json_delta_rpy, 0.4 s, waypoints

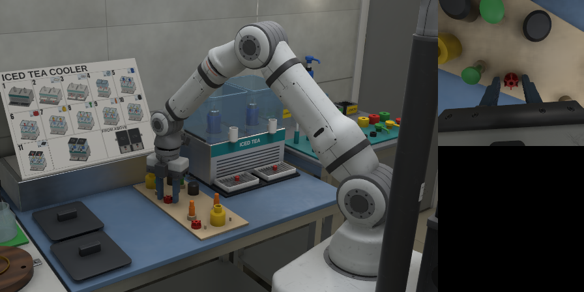R 628 73 24, 0 0 -100, -94 -33 0, 38. Camera -405 960 691, 64 -68 -35, -72 -69 2

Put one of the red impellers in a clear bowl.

{"arm": {"position": {"x": 0.1, "y": 0.0, "z": 0.0}, "rotation": {"roll": 0.0, "pitch": -0.1, "yaw": 0.0}, "grip": 0.00}}
